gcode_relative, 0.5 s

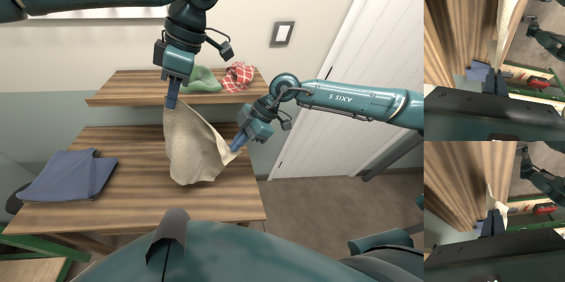R 412 -149 1047, -2 49 -87, -100 -2 1, 2. L 435 11 1209, 5 34 -94, -99 15 0, 3. Base. Head -12 46. Camera 108 -16 1403, 68 -14 -72, -20 -98 0

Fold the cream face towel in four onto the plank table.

T1 G91 G1 X-1.4 Y-12.2 Z2.9 A2.1 B0.0 C0.1 S36.3
T2 G91 G1 X0.0 Y0.0 Z0.0 A0.0 B0.0 C0.0 S0.3
